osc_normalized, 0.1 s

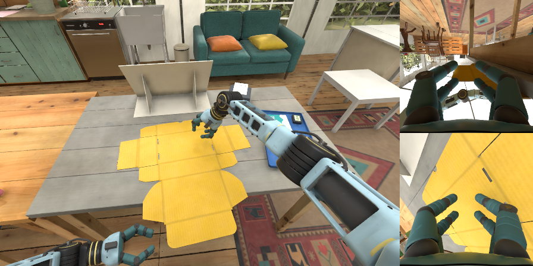R 675 -66 848, 28 41 -87, -48 -72 -50, 30, tips 19 -23 131, 19 23 131, -19 23 131, -19 -23 131. L 289 140 742, 14 -96 -24, 99 15 0, 29, tips 19 23 131, 19 -23 131, -19 -23 131, -19 23 131. Base. Head -6 46. Camera 134 -7 1392, 69 -7 -72, -10 -99 0

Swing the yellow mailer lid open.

[0.004, 0.000, -0.113, 0.000, 0.000, 0.000, 0.46, 0.000, 0.000, 0.000, 0.000, 0.000, 0.000, 0.000, 0.000, 0.000, 0.000, 0.000, 0.000, 0.028, -0.080, -0.004, -0.003, 0.003, 0.015, 0.48, 0.000, 0.000, 0.000, 0.000, 0.000, 0.000, 0.000, 0.000, 0.000, 0.000, 0.000, 0.000, 0.000, 0.000, 0.000, 0.000, 0.000]
